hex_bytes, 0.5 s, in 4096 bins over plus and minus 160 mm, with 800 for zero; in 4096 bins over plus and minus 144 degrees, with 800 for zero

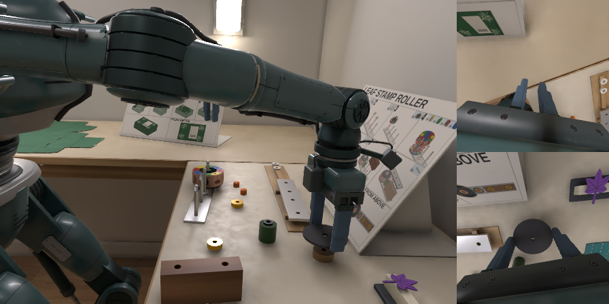R 175 278 496, 0 100 0, 15 0 -99, 72. L -50 197 1075, 1 100 0, 83 -1 -56, 21. Base. Camera 328, 1 28 96, 100 -3 0

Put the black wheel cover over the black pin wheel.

5C33A75657FC8007B562A800800800800800800CE9800800800
